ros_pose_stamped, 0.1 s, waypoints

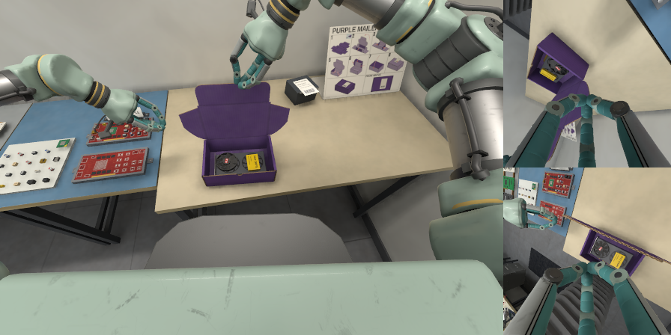R 532 13 348, 2 51 -86, -8 -86 -51, 0, tips 0 -7 147, 6 4 148, -7 4 147. L 535 276 201, 20 -54 -82, 25 84 -49, 0, tips 0 7 148, 6 -4 147, -6 -4 147. Base. Head -2 57. Camera 97 0 630, 53 -2 -85, -3 -100 0
right_pose: {position: {x: 0.5317, y: 0.0128, z: 0.3483}, orientation: {x: -0.964, y: 0.040, z: 0.002, w: 0.264}}
right_gripper: {position: 0.0000}
right_thumb: {thumb_x: 0.0000, thumb_y: -0.0071, thumb_z: 0.1471}
right_index: {index_x: 0.0061, index_y: 0.0040, index_z: 0.1475}
right_middle: {middle_x: -0.0067, middle_y: 0.0039, middle_z: 0.1472}
left_pose: {position: {x: 0.5353, y: 0.2760, z: 0.2008}, orientation: {x: 0.096, y: 0.949, z: -0.271, w: 0.133}}
left_gripper: {position: 0.0000}
left_thumb: {thumb_x: 0.0000, thumb_y: 0.0066, thumb_z: 0.1475}
left_index: {index_x: 0.0065, index_y: -0.0041, index_z: 0.1475}
left_middle: {middle_x: -0.0064, middle_y: -0.0041, middle_z: 0.1475}
base: {forward: 0.0000, left: 0.0000, turn_left: 0.000}
head: {pan: -0.028, tilt: 1.002}

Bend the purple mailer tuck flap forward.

right_pose: {position: {x: 0.5843, y: 0.0195, z: 0.3319}, orientation: {x: -0.955, y: -0.034, z: -0.025, w: 0.293}}
right_thumb: {thumb_x: 0.0000, thumb_y: -0.0027, thumb_z: 0.1454}
right_index: {index_x: -0.0004, index_y: 0.0002, index_z: 0.1440}
right_middle: {middle_x: -0.0014, middle_y: 0.0003, middle_z: 0.1444}
left_pose: {position: {x: 0.5721, y: 0.2467, z: 0.1858}, orientation: {x: 0.016, y: 0.939, z: -0.317, w: 0.132}}
left_thumb: {thumb_x: 0.0000, thumb_y: 0.0012, thumb_z: 0.1451}
left_index: {index_x: 0.0002, index_y: -0.0004, index_z: 0.1448}
left_middle: {middle_x: -0.0011, middle_y: -0.0009, middle_z: 0.1451}
base: {forward: -0.0004, left: 0.0000, turn_left: 0.000}
head: {pan: -0.017, tilt: 1.000}
